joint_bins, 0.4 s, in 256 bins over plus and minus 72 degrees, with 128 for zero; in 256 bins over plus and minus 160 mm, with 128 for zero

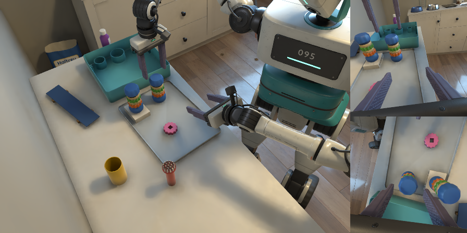R joints 28 125 -33 118 -63 76 113, 281 -485 165, 1 0 -100, 96 -27 1, 74. L joints 75 3 -94 94 -75 28 -34, 287 -278 103, -27 -84 -47, -95 31 0, 86. Torso joints 287. Base. Camera 915 126 946, -49 -41 -77, -57 82 -7

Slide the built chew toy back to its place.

129 131 142 119 137 144 125 148 128 128 128 128 128 128 128 171 129 128 128 128
